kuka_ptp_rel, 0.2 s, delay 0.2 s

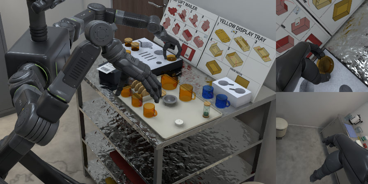R joints 110 63 -58 99 -96 106 -148, 429 -356 415, 0 0 -100, 100 0 0, 96, tips 15 -12 123, 21 106 124, 4 106 125, -13 107 122, -28 104 102. L joints 77 79 -86 75 75 -45 27, 499 607 59, 1 -2 -100, -92 -40 0, 51, tips 15 -12 124, 24 -79 126, 7 -79 125, -10 -43 56, -22 -41 51. Torso joints 307. Base. Camera 550 -1325 1036, -10 84 -53, 99 12 0

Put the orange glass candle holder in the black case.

L: PTP_REL {A1 -0.02, A2 0.05, A3 -0.01, A4 0.13, A5 -0.08, A6 0.01, A7 0.12}
L: GRIP(57.1)
L: SET_thumb({thumb_x -0.2, thumb_y 3.2, thumb_z 0.1})
L: SET_index({index_x 0.0, index_y -3.5, index_z 0.1})
L: SET_middle({middle_x 0.0, middle_y -3.6, middle_z 0.3})
